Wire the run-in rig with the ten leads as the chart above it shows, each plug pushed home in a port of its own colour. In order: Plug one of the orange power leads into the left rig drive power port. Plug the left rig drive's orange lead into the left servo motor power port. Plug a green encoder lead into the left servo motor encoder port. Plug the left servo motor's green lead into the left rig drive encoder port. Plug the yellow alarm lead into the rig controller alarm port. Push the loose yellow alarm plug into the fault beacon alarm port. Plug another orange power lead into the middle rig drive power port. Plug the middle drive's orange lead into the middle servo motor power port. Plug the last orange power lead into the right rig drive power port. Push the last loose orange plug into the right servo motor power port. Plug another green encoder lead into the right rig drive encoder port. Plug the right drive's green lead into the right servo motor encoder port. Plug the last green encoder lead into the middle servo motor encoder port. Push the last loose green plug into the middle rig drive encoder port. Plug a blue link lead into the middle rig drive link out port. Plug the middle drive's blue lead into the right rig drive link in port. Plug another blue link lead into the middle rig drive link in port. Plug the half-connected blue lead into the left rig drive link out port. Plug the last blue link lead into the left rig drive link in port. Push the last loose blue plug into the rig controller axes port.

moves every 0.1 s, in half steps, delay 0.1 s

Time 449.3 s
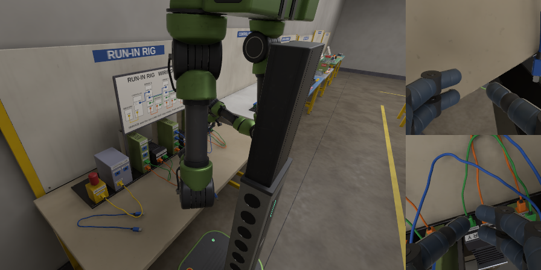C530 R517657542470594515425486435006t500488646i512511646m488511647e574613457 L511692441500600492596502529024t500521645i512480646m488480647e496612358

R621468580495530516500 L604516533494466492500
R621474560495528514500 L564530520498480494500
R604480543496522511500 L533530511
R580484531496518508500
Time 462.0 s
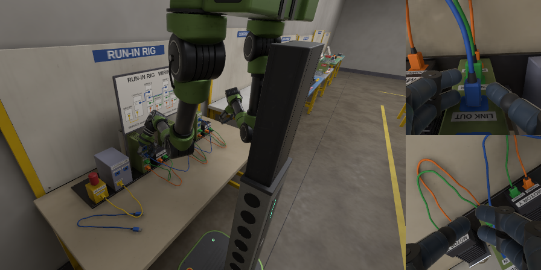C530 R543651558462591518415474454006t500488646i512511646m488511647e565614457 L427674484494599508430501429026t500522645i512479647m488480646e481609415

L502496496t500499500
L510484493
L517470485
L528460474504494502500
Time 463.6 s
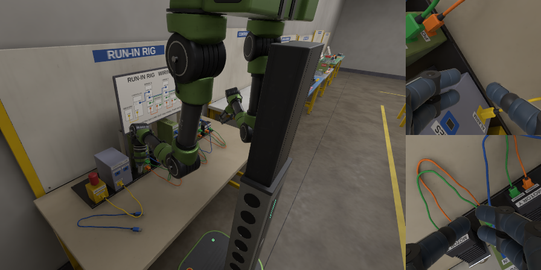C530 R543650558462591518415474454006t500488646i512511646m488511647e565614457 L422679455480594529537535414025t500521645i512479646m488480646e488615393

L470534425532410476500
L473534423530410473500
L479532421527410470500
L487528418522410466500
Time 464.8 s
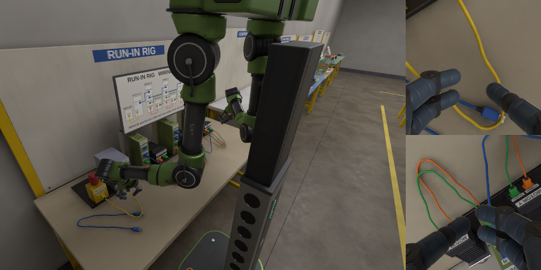C530 R542650558462591518415474454006t500488646i512511646m488511647e565614457 L421688418488597523590501543025t500521645i512479646m488480646e494615385

L529500424486410463500
L530502426484410465500
L530502426481408467500
L530502426479408471500
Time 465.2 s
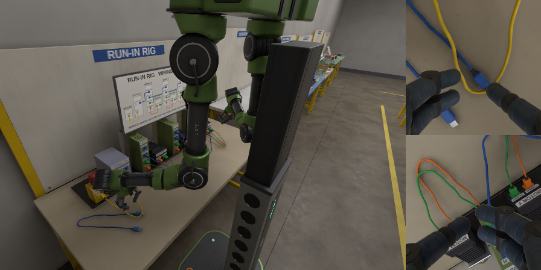C530 R542650558462591518415474454006t500488646i512511646m488511647e565614457 L425689406500599511559491580025t500521645i512479646m488480646e499615384

L531502425477410475500
L534512418477426479500
L536524417481446484500
L529538431486468491500
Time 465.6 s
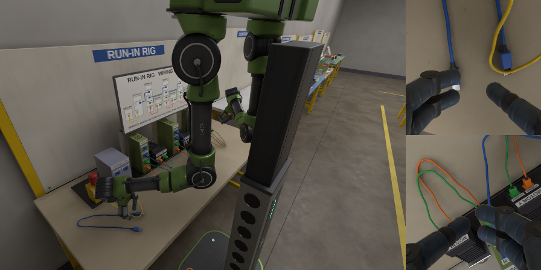C530 R542650558462591518415474454006t500488646i512511646m488511647e565614457 L430690394509600502519497598025t500521645i512479646m488480646e505615385

L520546453491486494500
L509536476
L504522489
L502508496
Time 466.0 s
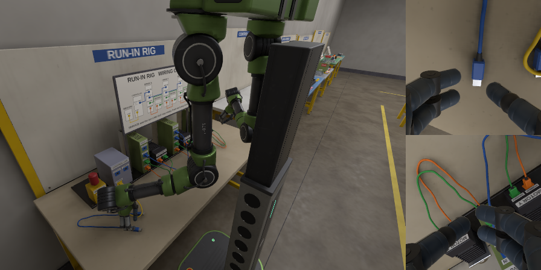C530 R542650558462591518415474454006t500488646i512511646m488511647e565614457 L432696388512599499513500599025t500521645i512479646m488480646e505615386

hold
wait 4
L503500500
hold
hold
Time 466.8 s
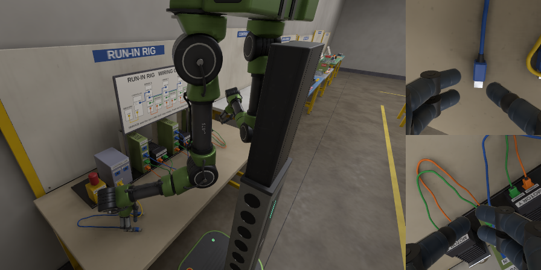C530 R542650558462591518415474454006t500488646i512511646m488511647e565614457 L433697388512599498513500599025t500521645i512479646m488480646e505615386

L501514504500496500500
L500528510500494500500
L499540513
L500544510500496500500
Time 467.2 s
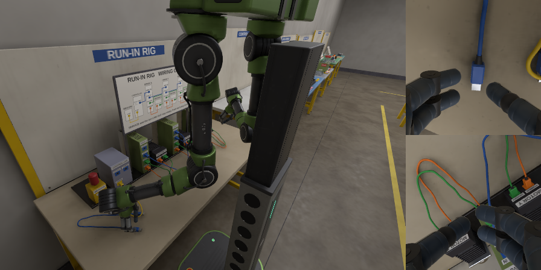C530 R543650558462591518415474454006t500488646i512511646m488511647e565614457 L433700389512599498511500599025t500521645i512479646m488480646e504615385

L500542507
L501536502t500496500i500504500m500503500
L500526500t500495500i500505500m500504500
L502516499m500504500
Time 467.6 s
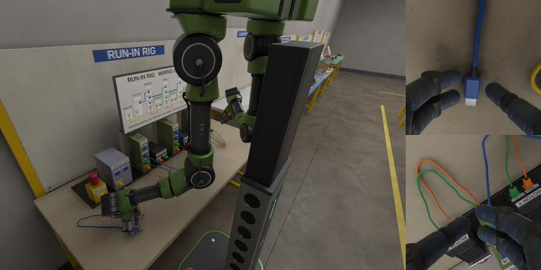C530 R542650558462591518415474454006t500488646i512511646m488511647e565614457 L433706390512599499510500600020t500519645i512482646m488482646e502615385

Lt500495500i500505500m500504500
Lt500495500i500505500m500504500
Lt500495500m500504500
Lt500497499i500502500m500501500
Lt500491496i500506497m500506497
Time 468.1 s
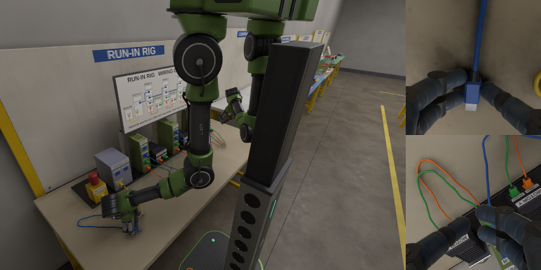C530 R543650558462591518415474454006t500488646i512511646m488511647e565614457 L432707390512599498510500600013t500515646i512485647m488485647e501615385

Lt500485492i500511495m500511495
L503498500t500484492i500513494m500513494
L503480500i500513495m500513495
L500458500t500486494i500514495
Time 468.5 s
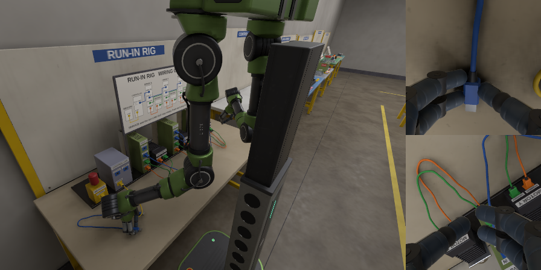C530 R542650558462591518415474454006t500488646i512511646m488511647e565614457 L432707390512599498510500600010t500512644i512485646m488485646e502615385

L496438498t500491497i500510497m500509497
L492428496498502501500
L488430497489516508500
L485434496479534518500t500490496
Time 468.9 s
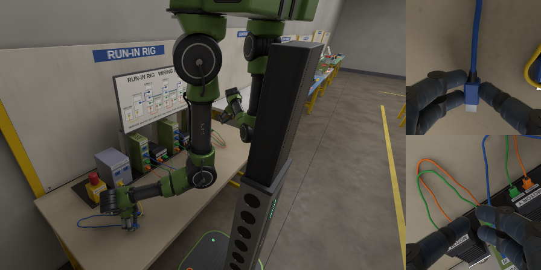C530 R542650558462591518415474454006t500488646i512511646m488511647e565614457 L432698390511599498510501599011t500513645i512486646m488485646e505615385

L482436499466552525500
L479434498457564529500
L476432498449570528500
L475432496442572525500
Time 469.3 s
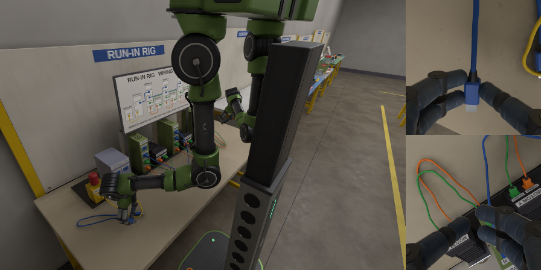C530 R542650558462591518415474454006t500488646i512511646m488511647e565614457 L428688389496598479535521591011t500513645i512486646m488485646e510615384

L475430496437570522500
L475432496431568518500
L472432496428564513500
L472430496424562509500
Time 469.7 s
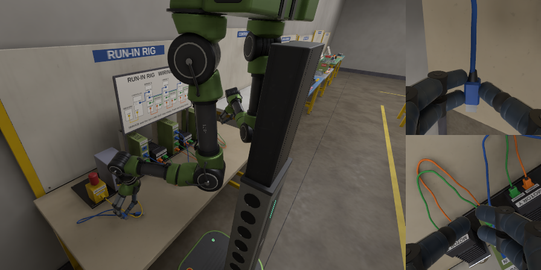C530 R543650558462591518415474454006t500488646i512511646m488511647e565614457 L424677388472584454560553560010t500513645i512486646m488486646e511614380

L468424494426560505500
L464414492428562501500
L456396488438570496500i500510496
L450378482445576493500t500488494i500512495m500510496
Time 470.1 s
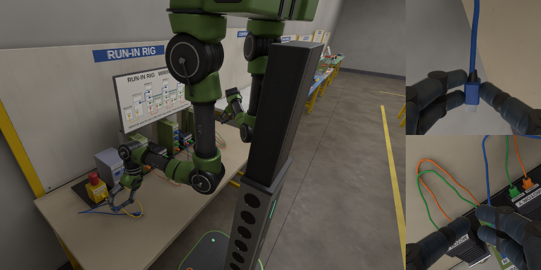C530 R542650558462591518415474454006t500488646i512511646m488511647e565614457 L418665387451561438571569513010t500513645i512486646m488486646e508615378

L446364480448580491500t500486494i500513495m500512496
L443358477447580492500
L443356477440578497500t500486494
L445354479437572499500
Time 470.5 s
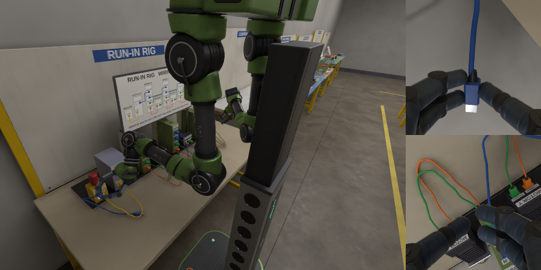C530 R542650558462591518415474454006t500488646i512511646m488511647e565614457 L408644384429548449569563463010t500513644i512486646m488486646e511614376

L447352479436560497500
L450348482441546494500
L453346483444534489500
L455344486449526485500
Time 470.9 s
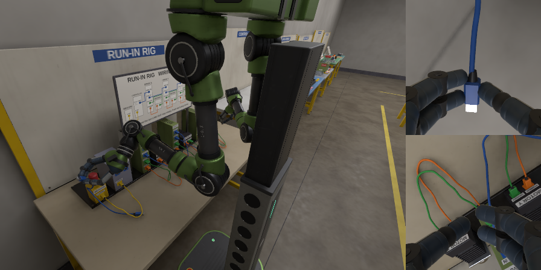C530 R543650558462591518415474454006t500488646i512511646m488511647e565614457 L400621382415536462551543426010t500513644i512486646m488486646e511614377

L461342487450520482500
L463342487451518481500
L467340489453514480500
L473340490453508477500
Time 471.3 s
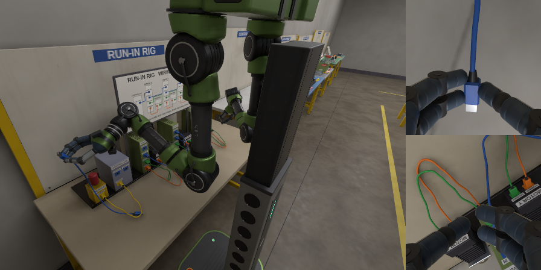C530 R542650558462591518415474454006t500488646i512511646m488511647e565614457 L393596380414534463544516412010t500513644i512486646m488486646e499615383

L480338493455494473500
L486338495457482469500
L490338500459470468500
L495338504459466468500
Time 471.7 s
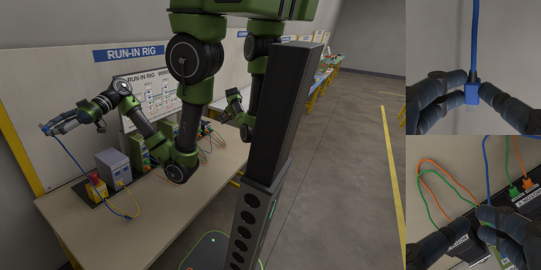C530 R542650558462591518415474454006t500488646i512511646m488511647e565614457 L389571379420537453547488412010t500513644i512486646m488486646e476613395

L500346503460466470500
L501356502463468473500
L504382499469474478500
L504410499475480483500i500514494m500512495
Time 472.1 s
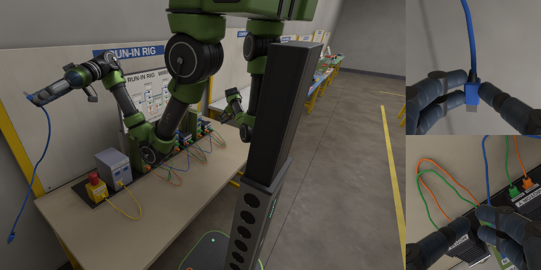C530 R542650558462591518415474454006t500488646i512511646m488511647e565614457 L389548379436536432557463427010t500513644i512486646m488486646e456603407

L503444498484488489500
Lt500492497i500510496m500509497
hold
hold
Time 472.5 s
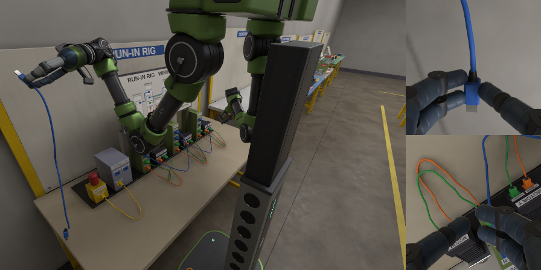C530 R542650558462591518415474454006t500488646i512511646m488511647e565614457 L389539379444534425559453434010t500513645i512486646m488486646e451600410

L502498499498500501500t500491497m500508497
hold
hold
hold
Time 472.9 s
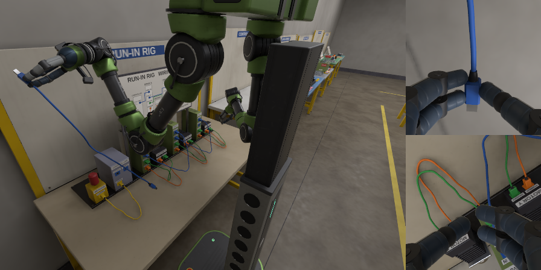C530 R542650558462591518415474454006t500488646i512511646m488511647e565614457 L389538379444533424559453435011t500514645i512486646m488486646e451600410

hold
hold
hold
hold
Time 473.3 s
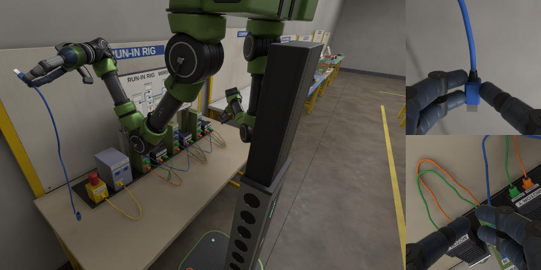C530 R542650558462591518415474454006t500488646i512511646m488511647e565614457 L389538379444533424559453435011t500514645i512486646m488486646e451600410

hold
hold
hold
hold
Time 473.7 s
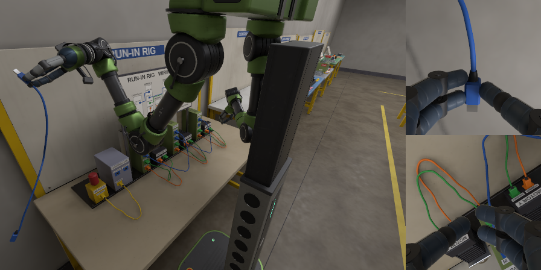C530 R542650558462591518415474454006t500488646i512511646m488511647e565614457 L389538379444533424559453435011t500514645i512486646m488486646e451600409

hold
hold
hold
hold
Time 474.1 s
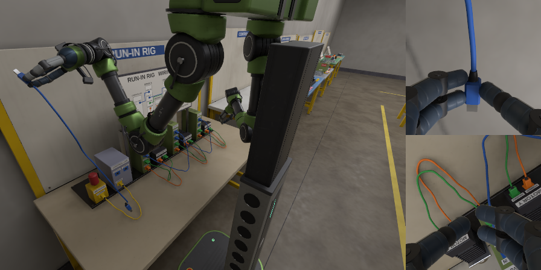C530 R542650558462591518415474454006t500488646i512511646m488511647e565614457 L389538379444533424559453435011t500514645i512486646m488486646e451600409

hold
hold
hold
hold
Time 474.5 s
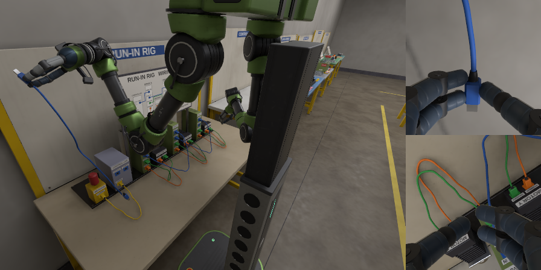C530 R542650558462591518415474454006t500488646i512511646m488511647e565614457 L389538379444533424559453435011t500514645i512486646m488486646e451600410

hold
hold
hold
hold
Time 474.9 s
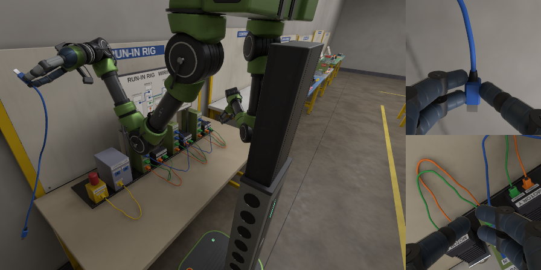C530 R542650558462591518415474454006t500488646i512511646m488511647e565614457 L389538379444533424559453435011t500514645i512486646m488486646e451600410

hold
hold
hold
hold
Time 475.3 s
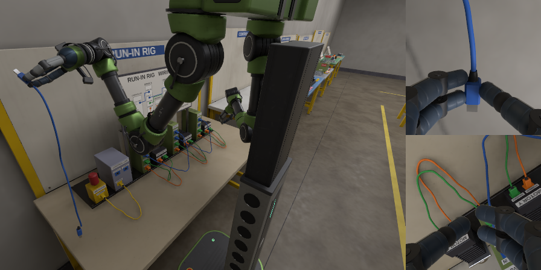C530 R542650558462591518415474454006t500488646i512511646m488511647e565614457 L389538379444533424559453435011t500514645i512486646m488486646e451600409

hold
hold
hold
hold
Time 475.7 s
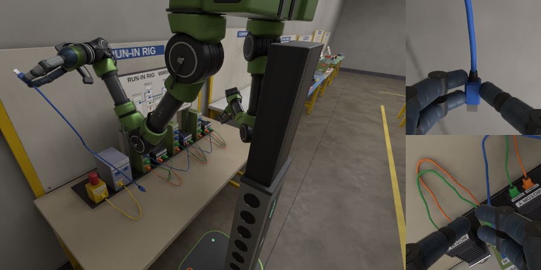C530 R542650558462591518415474454006t500488646i512511646m488511647e565614457 L389538379444533424559453435011t500514645i512486646m488486646e451600410

hold
hold
hold
hold
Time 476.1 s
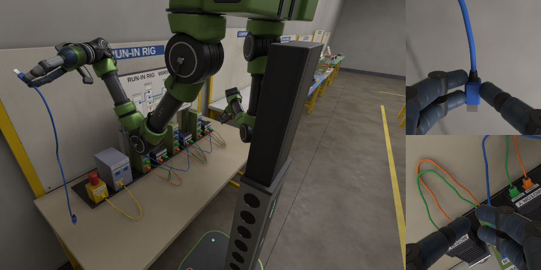C530 R542650558462591518415474454006t500488646i512511646m488511647e565614457 L389538379444533424559453435011t500514645i512486646m488486646e451600410

hold
hold
hold
hold
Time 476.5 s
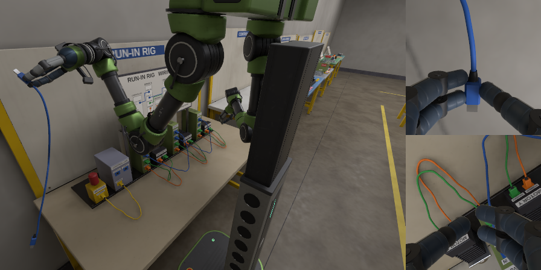C530 R542650558462591518415474454006t500488646i512511646m488511647e565614457 L389538379444533424559453435011t500514645i512486646m488486646e451600409

hold
hold
hold
hold
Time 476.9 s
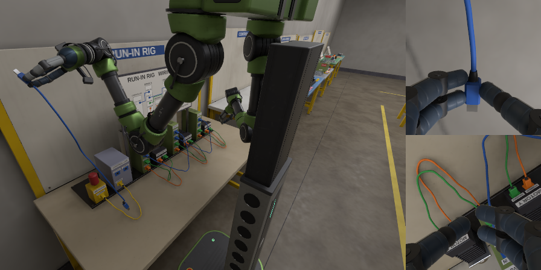C530 R542650558462591518415474454006t500488646i512511646m488511647e565614457 L389538379444533424559453435011t500514645i512486646m488486646e451600409

hold
hold
hold
hold
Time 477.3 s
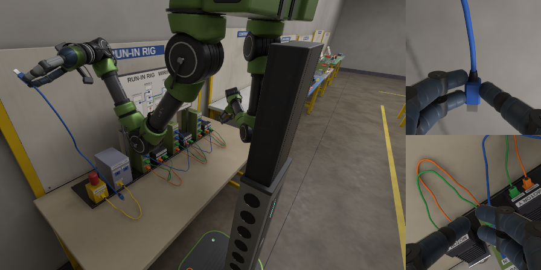C530 R542650558462591518415474454006t500488646i512511646m488511647e565614457 L389538379444533424559453435011t500514645i512486646m488486646e451600410

hold
hold
hold
hold
